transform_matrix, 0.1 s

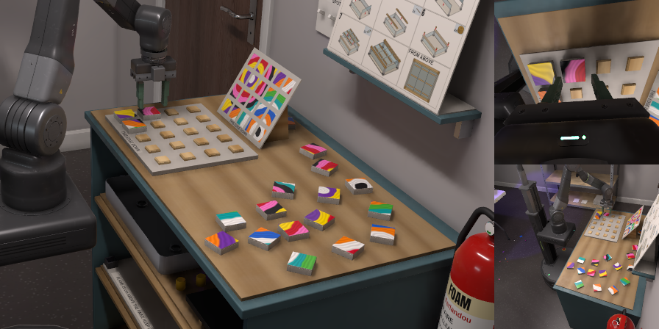R 439 246 66, 0 1 -100, 100 -1 0, 56. Base. Camera -300 -1622 905, 44 78 -45, 89 -45 7
matrix: 0.007 1.000 0.004 0.439 1.000 -0.007 0.013 0.246 0.013 0.004 -1.000 0.066; gripper: 0.056
base: 0.000 0.000 0.000

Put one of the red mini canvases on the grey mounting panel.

matrix: 0.094 0.995 0.031 0.466 0.995 -0.095 0.029 0.212 0.031 0.028 -0.999 0.082; gripper: 0.064
